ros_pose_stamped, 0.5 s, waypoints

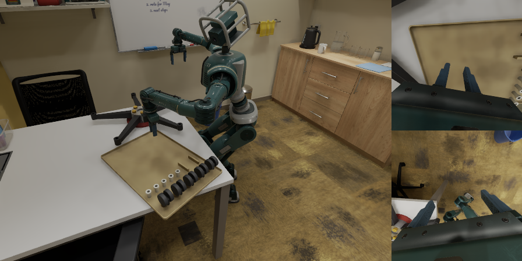R 368 -401 232, 1 0 -100, -70 -72 -1, 110. L 387 394 103, 1 -2 -100, -57 82 -2, 33. Base. Camera 84 1297 733, 8 -83 -56, -100 -9 -1
right_pose: {position: {x: 0.3679, y: -0.4010, z: 0.2321}, orientation: {x: -0.927, y: 0.376, z: -0.004, w: 0.001}}
right_gripper: {position: 0.1100}
left_pose: {position: {x: 0.3867, y: 0.3937, z: 0.1033}, orientation: {x: -0.299, y: 0.954, z: -0.009, w: 0.000}}
left_gripper: {position: 0.0328}
base: {forward: 0.0000, left: 0.0000, turn_left: 0.000}

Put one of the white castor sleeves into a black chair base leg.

right_pose: {position: {x: 0.3679, y: -0.4010, z: 0.2321}, orientation: {x: -0.927, y: 0.376, z: -0.005, w: 0.001}}
left_pose: {position: {x: 0.3304, y: 0.4962, z: 0.0720}, orientation: {x: -0.413, y: 0.911, z: -0.005, w: -0.001}}
base: {forward: 0.0000, left: -0.0001, turn_left: 0.000}
